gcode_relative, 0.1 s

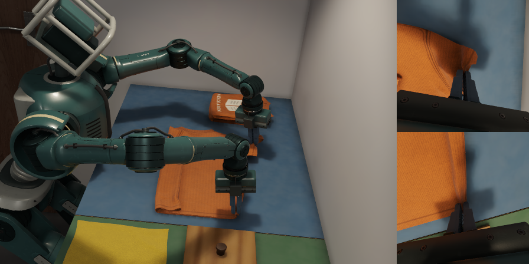R 557 -151 827, 13 -1 -99, 99 0 13, 4. L 618 178 863, 17 8 -98, 90 -41 13, 4. Base. Camera 445 -1215 1708, -1 86 -51, 100 6 8

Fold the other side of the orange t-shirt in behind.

T1 G91 G1 X-4.5 Y0.0 Z2.1 A0.0 B-2.2 C0.0 S2.5
T2 G91 G1 X-10.9 Y0.5 Z7.2 A-1.2 B-1.5 C2.4 S2.4
